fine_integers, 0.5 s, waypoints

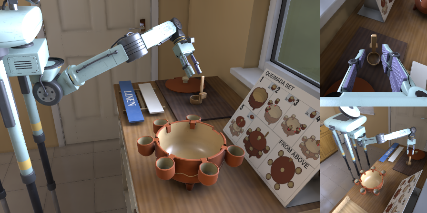R 855 87 168, 27 -65 -71, -92 -39 0, 40. Base. Camera 420 -1077 629, 20 86 -47, 97 -22 1
85467,8676,16804,21447,-14209,8764,3974,0,0,0

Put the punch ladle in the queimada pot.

87924,2999,12741,21620,-14044,8827,3975,-4,-11,0
